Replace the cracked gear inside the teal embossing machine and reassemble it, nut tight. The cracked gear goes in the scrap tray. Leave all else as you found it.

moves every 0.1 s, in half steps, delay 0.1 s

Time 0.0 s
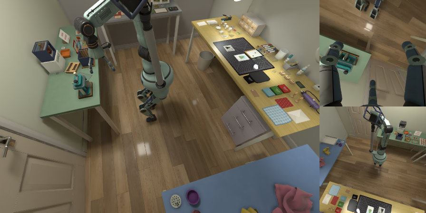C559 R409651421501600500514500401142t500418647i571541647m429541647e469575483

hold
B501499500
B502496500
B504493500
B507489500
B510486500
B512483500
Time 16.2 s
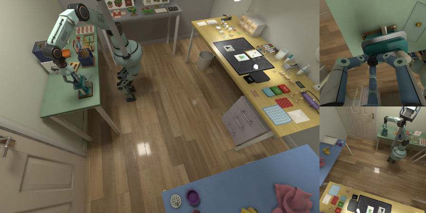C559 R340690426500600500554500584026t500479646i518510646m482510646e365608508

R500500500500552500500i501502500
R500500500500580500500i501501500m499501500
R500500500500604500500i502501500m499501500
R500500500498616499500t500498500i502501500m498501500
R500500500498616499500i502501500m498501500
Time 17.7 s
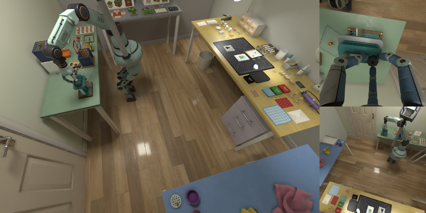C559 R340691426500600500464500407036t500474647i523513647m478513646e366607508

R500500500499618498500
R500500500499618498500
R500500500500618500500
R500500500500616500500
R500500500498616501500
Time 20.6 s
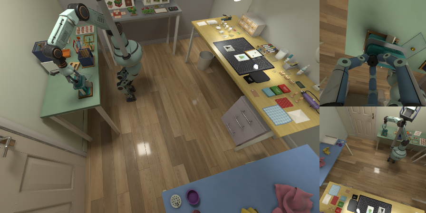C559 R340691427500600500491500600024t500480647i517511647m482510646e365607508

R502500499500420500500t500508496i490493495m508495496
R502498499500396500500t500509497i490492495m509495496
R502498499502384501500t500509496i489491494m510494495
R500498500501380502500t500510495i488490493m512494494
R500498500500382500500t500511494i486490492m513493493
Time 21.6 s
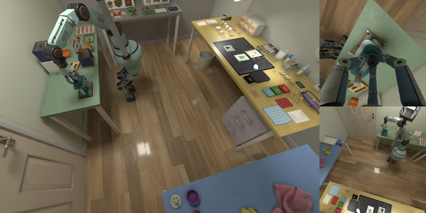C559 R340691426500600500417500445021t500482646i516510646m484510645e365608507

R500498500501382502500
R501498502501382502500
R500498500500380500500
R500498500500380500500
R500498500501382502500
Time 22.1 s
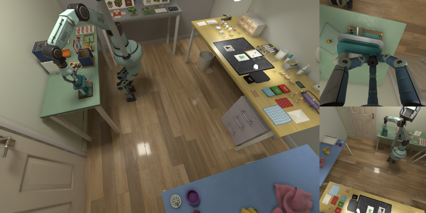C559 R340691426500600500513500401021t500482646i516510646m484510646e365607508

R500498500501382502500
R500498500501380502500
R500498500501382502500t500512494i487488492m513492493
R500498500502382501500
R500498500502382499500
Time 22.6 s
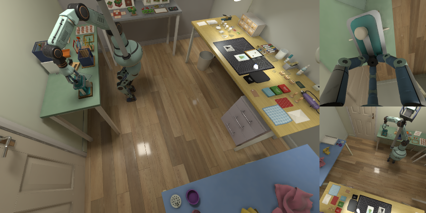C559 R340691426500600500595500468021t500481646i516510646m484510646e366608507

R500498500500380500500
R500498500500380500500
R500498500501382502500
R500500500501386502500
R500498500500412500500
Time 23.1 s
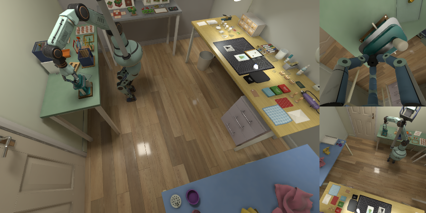C559 R340691427500600500570500571021t500481646i516510646m484510645e366608508

R500498500500440500500
R500500500500468500500t500511495i489490494m509492495
Rt500509496i492492495m507494496
hold
hold
R500500500500502500500t500505498i495496498m504497498
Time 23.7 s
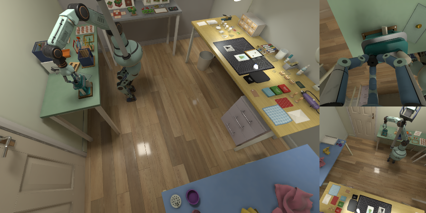C559 R340691427500600500547500588022t500481646i517510646m484509646e366608508

R500500500500506500500t500500501i499500500m501500500
R500500500500512500500t500498500i502501500m498501500
R500500500500520500500t500496500i503502500m496502500
R500502500500534500500t500494499i505503500m495502500
R500500500500552500500m495502500
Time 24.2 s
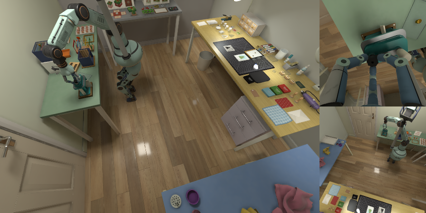C559 R340691427500600500562500579030t500476647i520512646m480512646e366607508

R500500500500580500500m497501501
R500500500499604498500t500499500
R500500500498616499500
R500500500498618501500
R502500499500618500500
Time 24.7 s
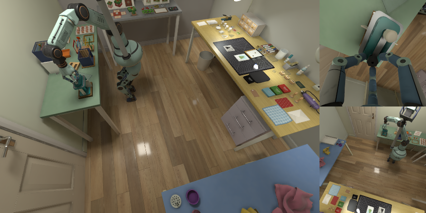C559 R340691427500600500600500496037t500474646i523513647m477513647e366607508

R500500500499618498500
R500500500499620498500
R500500500499620498500
R500500500500618500500
R500500500500616500500
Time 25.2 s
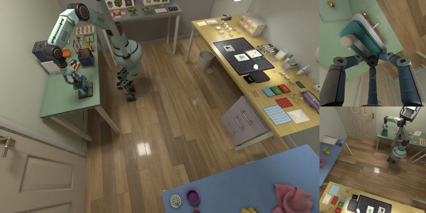C559 R340691427500600500540500408037t500474646i523513647m477513647e366607508

R500500500499618498500
R500500500498616499500
R500500500498616501500
R500500500500618500500
R500500500499618498500
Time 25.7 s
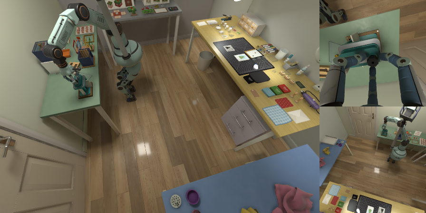C559 R340691427500600500435500424037t500474646i523513647m477513647e366607508

R500500500499618498500
R500500500499618498500
R500500500498618501500
R500500500498620501500
R500500500499618498500
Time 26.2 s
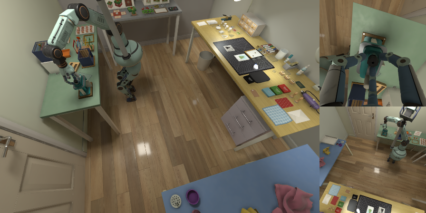C559 R340691426500600500403500526037t500474646i523513647m477513647e366607508

R500500500499618498500
R500500500500618500500
R500500500500618500500
R500500500500612500500
R500500500500588500500
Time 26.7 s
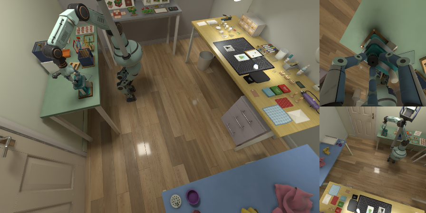C559 R340691427500600500480500598037t500474646i523513647m477513647e365608508

R500500500498560501500
R500500500498532501500
R500500500500510500500
hold
hold
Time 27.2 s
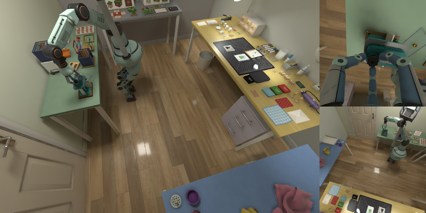C559 R340691426500600500508500600037t500474646i523513647m477513647e366607508

R500500500500496500500t500504500i496497500m505498500
R500500500500492500500
R500500500500488500500t500504500i496497500m505497500
R500500500500482500500t500504501i496498500m504498500
R500500500500468500500t500504501
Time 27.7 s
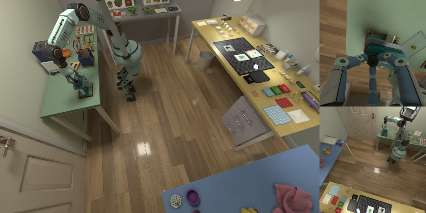C559 R340691426500600500498500600026t500479647i518510647m482510647e366607508

R500500500500448500500t500502499i496498498m504497498
R500500500500420500500t500505497i492495496m509495495
R500500500501396502500t500505496i491493495m511495494
R500500500501386502500t500507496i490492494m512495494
R499498498502382499500t500508496i488491493m514494493
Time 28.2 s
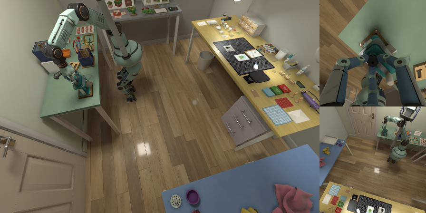C559 R340691427500600500427500568022t500481645i516510646m483508646e366607508

R499498498502382499500t500509496i487491492m515493492
R501498498500380500500i486490492m516493492
R502498499500382500500
R502498499500382500500t500509496
R502498499500382500500
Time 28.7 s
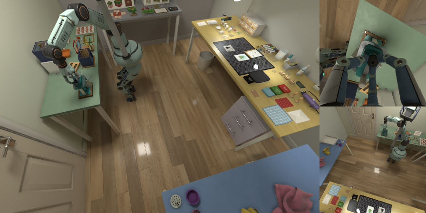C559 R340691427500600500407500464022t500481645i516510646m484508646e365608507

R502498499500382500500
R502498499501382502500
R502498501501382502500
R502496501500382500500
R502498501502382499500
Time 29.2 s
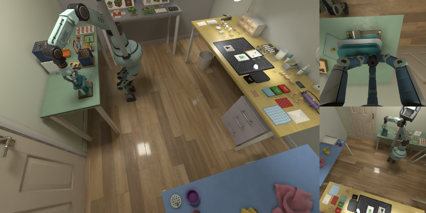C559 R340691426500600500491500400022t500481645i516510646m484508646e365607508

R502498501502382501500
R502498501501382502500i487489492m517494491
R502498501500380500500
R501498502502382499500
R501496502502384501500
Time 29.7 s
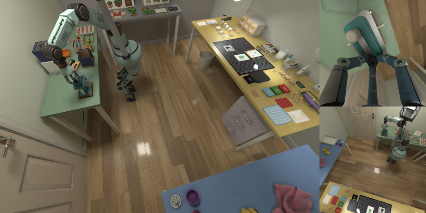C559 R340691426500600500586500450021t500481645i516509646m484509646e365608507

R501494502501384502500
R501494502500382500500
R499494502500382500500
R499494502501382502500
R501494502501386502500
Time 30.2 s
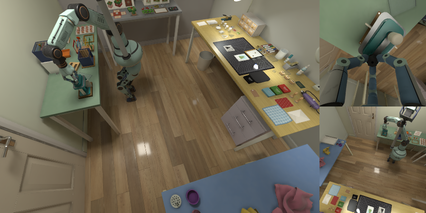C559 R340691426500600500584500555022t500480645i516509646m484509646e366608508

R500494500500410500500
R500494500500438500500m515493492
R500494500500468500500
hold
hold
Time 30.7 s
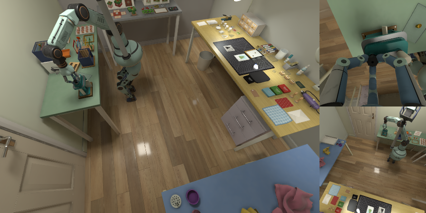C559 R340691426500600501547499588022t500480646i517509646m485509646e366608507

R500496500498502501500t500507497i489492494m511495494
R500498500498506501500t500502499i496497498m504498498
R498498501500512500500t500499500i501500500m499500500
R498500501500520500500t500497500i502502500m497501500
R500500500500534500500t500496500i503502500m497502500
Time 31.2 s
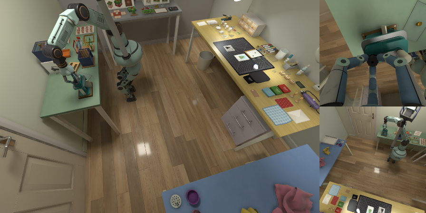C559 R340691426500600500555500583026t500479646i519510646m482510646e366607508

R500500500500552500500
R500502500499580498500i503502500m497502500
R500502500499604498500m497502500
R500500500500614500500t500499500
R500500500500618500500t500498501
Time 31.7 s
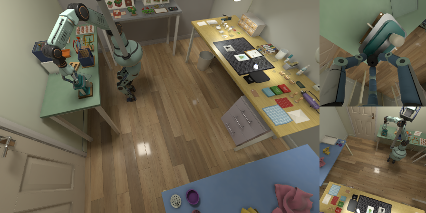C559 R340691426500600500598500518034t500475646i522512646m479512646e366608508

R500500500499618498500
R500500500499616498500i501501500m499501500
R500500500500618500500
R500500500500618500500
R500500500499618498500
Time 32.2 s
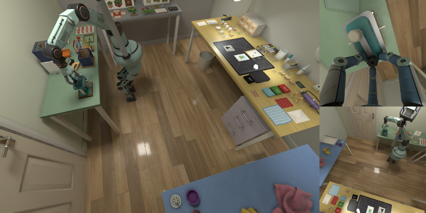C559 R340691426500600500560500420037t500474647i523513646m477513646e366608507

R500500500498618499500
R500500500498616501500
R500500500500618500500
R500500500499620498500
R500500500499620498500
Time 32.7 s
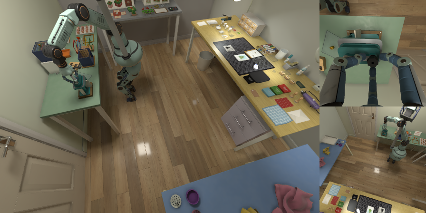C559 R340691426500600500454500411037t500474647i523513646m477513646e366608507

R500500500499618498500
R500500500500618500500
R500500500498616501500
R500500500498618501500
R500500500499618498500
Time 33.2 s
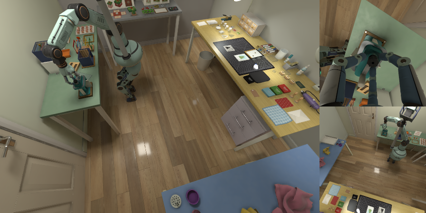C559 R340691426500600500400500503037t500474647i523513646m477513646e366608508

R500500500499618498500
R500500500500618500500
R500500500500616500500
R500500500498618501500
R500500500498612501500
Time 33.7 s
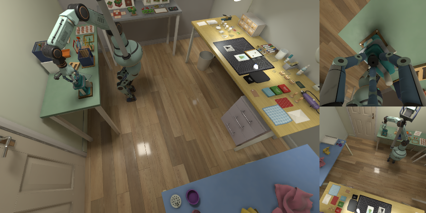C559 R340691426500600500459500591037t500474647i523513646m477513646e365608508

R500500500500588500500
R500500500500562500500
R500500500500532500500
R500500500500510500500
R500500500
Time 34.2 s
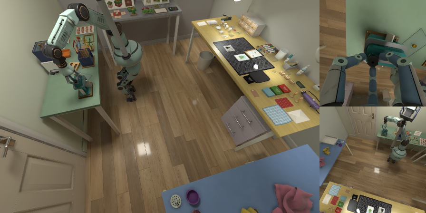C559 R340691426500600500508500600037t500474647i523513646m477513646e366608507

hold
Rt500505500i496498500m503498500
R500500500500496500500
R500500500500494500500t500505500m503498500
R500500500500488500500t500504500i496498500m503498500
R500500500500482500500i496498500m503498500
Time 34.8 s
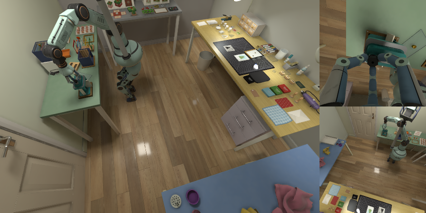C559 R340691426500600500502500600028t500479647i519511646m481511646e366608507

R500500500500466500500t500500499m503498500
R500500500500448500500t500505498i496497498m504498498
R500500500500420500500t500509496i493495495m508496496
R500500500500396500500t500510496i491493494m510496495
R500500500500384500500i490492494m510495495
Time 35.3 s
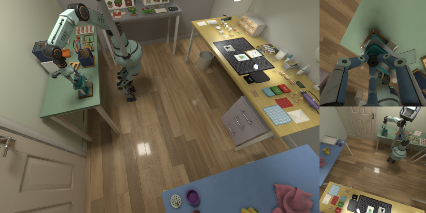C559 R340691426500600500444500583022t500482646i516511645m483509645e365608508

R500498500501382502500t500510496i489491494m512495494
R500498500501382502500t500511495i487490493m513494493
R500498500502380501500m514494493
R500498500502384499500
R500498500500382500500
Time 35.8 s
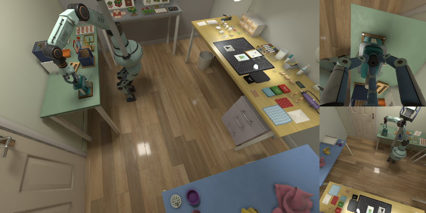C559 R340691426500600500401500486021t500482646i516511646m483509645e365608507

R500498500500382500500
R500498500501382502500
R500498500501382502500
R502498499500382500500
R502498499502382499500i487489492m515495493
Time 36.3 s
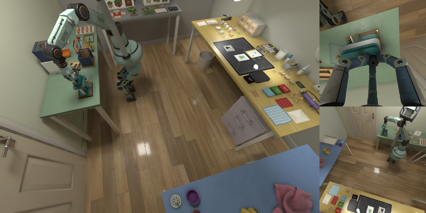C559 R340691427500600500470500405021t500482646i516511646m483509645e365607508

R502498499501382502500
R502498499501382502500
R502498499501382502500
R502498499500380500500
R502498499500382500500
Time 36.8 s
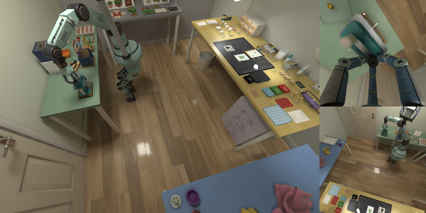C559 R340691426500600500573500431021t500482646i516510646m484509645e365608508

R502498501501382502500
R502496501501382502500
R502496501502384501500
R501494502501382502500
R501494502500380500500
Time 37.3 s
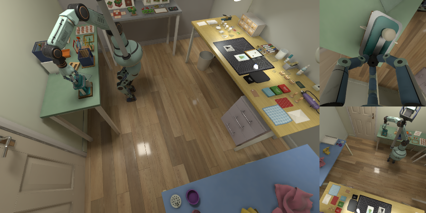C559 R340690426500600500594500535021t500482646i517510646m484510645e366607508

R501498502500386500500
R500502500500412500500
R500500500501440502500
R498500501501468502500
hold
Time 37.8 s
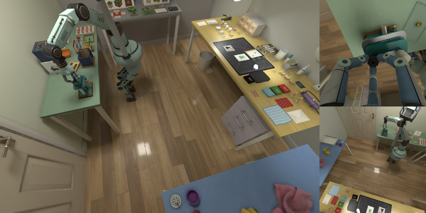C559 R340690426500600500547500588021t500482646i517509646m485510645e366607508

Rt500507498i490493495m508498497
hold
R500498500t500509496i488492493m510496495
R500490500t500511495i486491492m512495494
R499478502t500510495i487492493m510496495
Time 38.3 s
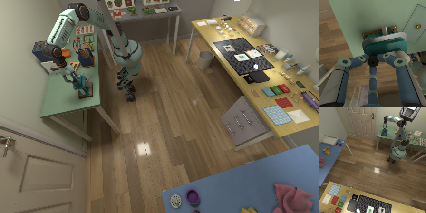C559 R340689426500600500547500588022t500482646i517509646m485510645e366607508

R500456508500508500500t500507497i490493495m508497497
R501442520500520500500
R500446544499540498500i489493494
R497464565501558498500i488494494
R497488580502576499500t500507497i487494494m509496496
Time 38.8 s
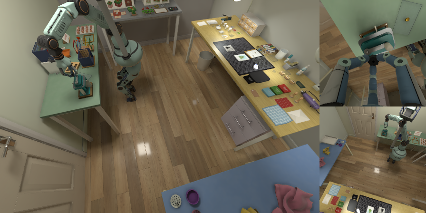C559 R340677435500600500571500571010t500487644i511505642m489508644e367598517

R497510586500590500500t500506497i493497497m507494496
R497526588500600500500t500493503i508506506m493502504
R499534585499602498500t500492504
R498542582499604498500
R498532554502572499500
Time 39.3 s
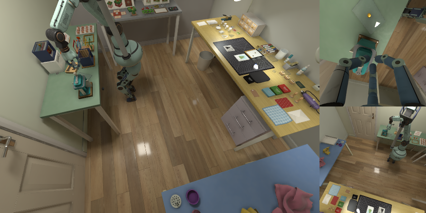C559 R339684459500600499599500486018t500482646i514509646m486509646e368587535

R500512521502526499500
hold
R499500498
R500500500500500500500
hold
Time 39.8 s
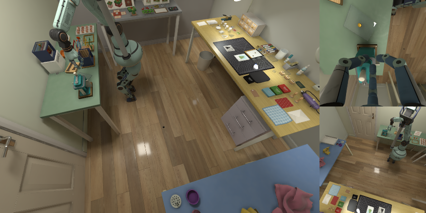C559 R339686462500600500597500474020t500481647i515509647m485509646e368587536

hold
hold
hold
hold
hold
